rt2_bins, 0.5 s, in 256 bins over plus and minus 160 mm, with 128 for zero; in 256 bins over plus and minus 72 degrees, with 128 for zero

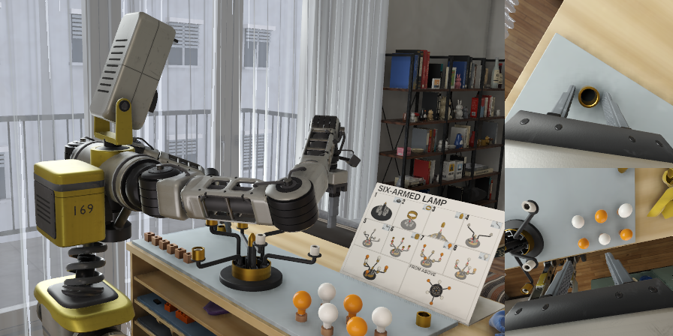R 390 -350 267, 0 0 -100, 3 -100 0, 60. L 602 341 29, 33 11 -94, 33 -95 0, 50. Base. Camera -500 -1215 613, 61 77 -18, 79 -62 3

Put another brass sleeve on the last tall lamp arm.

0 128 128 128 128 128 128 115 128 128 135 128 128 128 254 128 128 128
